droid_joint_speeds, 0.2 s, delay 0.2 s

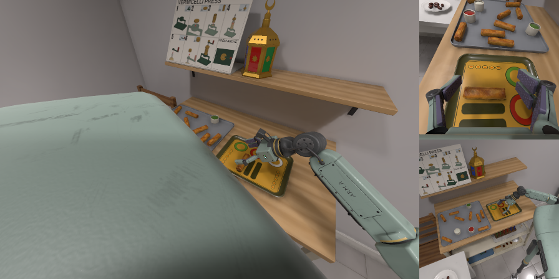R joints 35 78 -78 123 -73 62 -33, 536 338 70, -25 71 -66, 91 41 9, 105. Torso joints 618. Base. Head 58 42. Camera 200 71 514, 39 63 -67, 85 -53 0

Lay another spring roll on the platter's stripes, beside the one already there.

[-0.56, 0.21, -0.09, -0.24, -0.30, -0.23, 0.47, 0.05, 0.000, 0.000, 0.000, 0.00, 0.00, 0.00]
